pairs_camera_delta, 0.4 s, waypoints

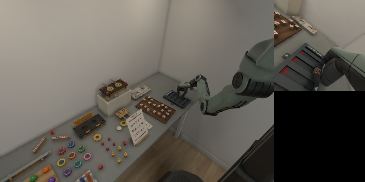R 430 33 1435, -4 78 62, -69 -47 55, 8, tips 19 36 148, 21 74 150, 8 54 75, -14 52 68. Base. Camera 931, 5 -79 -62

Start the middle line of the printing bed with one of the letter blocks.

position x=+0 y=+1 z=+1 rotation rx=+0.0 ry=+0.1 rz=+0.0 thumb thumb_x=+0 thumb_y=-1 thumb_z=+0 index index_x=+0 index_y=+0 index_z=+0 middle middle_x=+0 middle_y=+0 middle_z=+0 ring ring_x=+0 ring_y=+0 ring_z=+0 | base forward=+0 left=+0 turn_left=+0.0
